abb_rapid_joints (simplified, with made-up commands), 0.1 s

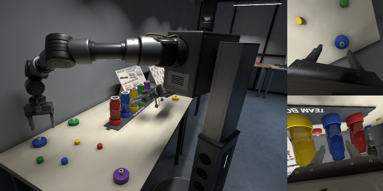R joints 67 0 -134 112 53 -64 57, 417 135 125, 63 65 -43, -72 69 0, 66. L joints 93 65 -125 61 -63 16 69, 457 671 97, -1 -1 -100, 36 93 -1, 79. Torso joints 798. Base. Camera -384 746 537, 71 -61 -34, -64 -77 4
T_ROB_R: MoveAbsJ [67.2,0.2,-133.9,111.7,53.0,-64.2,56.9], v10, fine, tool0;
T_ROB_R: g_MoveTo 65.8;
T_ROB_L: MoveAbsJ [93.2,65.0,-124.5,61.4,-62.7,16.3,68.6], v10, fine, tool0;
T_ROB_L: g_MoveTo 78.9;
Set_torso [798.3];
Set_base [0.0,0.0,0.0];

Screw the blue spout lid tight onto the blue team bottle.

T_ROB_R: MoveAbsJ [67.1,0.2,-134.0,111.8,53.3,-64.3,56.7], v10, fine, tool0;
T_ROB_L: MoveAbsJ [86.9,61.8,-125.1,51.1,-58.0,21.5,65.4], v500, fine, tool0;
Set_base [0.1,0.0,0.0];
